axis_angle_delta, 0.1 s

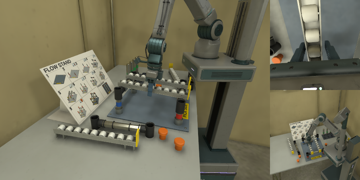R 421 300 872, 7 -2 -100, -29 -96 0, 50. Base. Camera 487 1030 1227, 2 -90 -43, -100 -2 0

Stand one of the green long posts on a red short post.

position: 0.0 0.0 1.1
base: 0.0 0.0 0.0
